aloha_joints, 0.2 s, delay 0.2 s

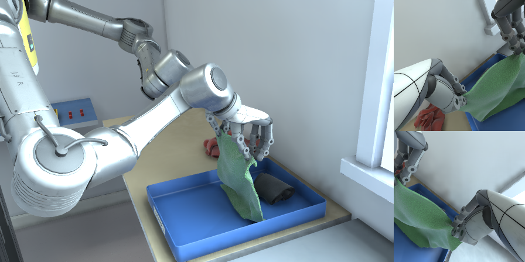R joints 9 51 -25 119 24 -63 40, 584 -356 208, 10 1 -100, 99 8 10, 0, tips 16 36 134, 24 50 134, 8 53 136, -11 51 131. L joints 70 8 -91 90 24 -81 102, 589 -188 207, 9 -1 -100, -99 12 -9, 0, tips 16 -37 134, 25 -49 134, 9 -53 136, -11 -52 132. Torso joints 924. Base. Camera 198 -1016 571, 32 87 -37, 93 -37 -6
[1.225, 0.133, -1.595, 1.569, 0.425, -1.407, 1.782, 0.00, 0.016, -0.037, 0.134, 0.025, -0.049, 0.134, 0.009, -0.053, 0.136, -0.011, -0.052, 0.132, 0.156, 0.895, -0.428, 2.073, 0.426, -1.105, 0.697, 0.00, 0.016, 0.036, 0.134, 0.024, 0.050, 0.134, 0.008, 0.053, 0.136, -0.011, 0.051, 0.131, 0.924, 0.000, 0.000, 0.000]

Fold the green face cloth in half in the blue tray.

[1.300, 0.161, -1.523, 1.574, 0.504, -1.417, 1.718, 0.00, 0.019, -0.063, 0.124, 0.020, -0.037, 0.128, 0.006, -0.042, 0.131, -0.011, -0.052, 0.132, 0.266, 0.934, -0.407, 2.079, 0.526, -1.181, 0.697, 0.00, 0.019, 0.063, 0.123, 0.020, 0.036, 0.127, 0.006, 0.042, 0.130, -0.011, 0.051, 0.131, 0.924, 0.000, 0.000, 0.000]
